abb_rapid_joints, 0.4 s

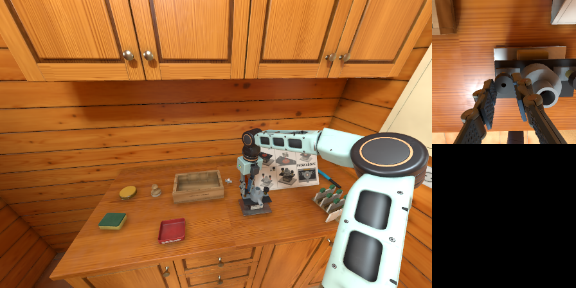R joints 44 50 72 97 -50 72 14, 534 21 128, 0 0 -100, 43 -90 0, 26. Torso joints 398. Base. Camera 10 140 661, 88 5 -48, 6 -100 0
MoveAbsJ [44.2,50.0,72.0,96.7,-50.0,72.1,14.0], vmax, fine, tool0;
g_MoveTo 25.8;
Set_torso [397.8];
Set_base [0.0,0.0,0.0];

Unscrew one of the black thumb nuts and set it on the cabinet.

MoveAbsJ [46.3,57.1,79.7,96.8,-57.7,77.3,-32.5], vmax, fine, tool0;
g_MoveTo 0.0;
Set_torso [398.9];
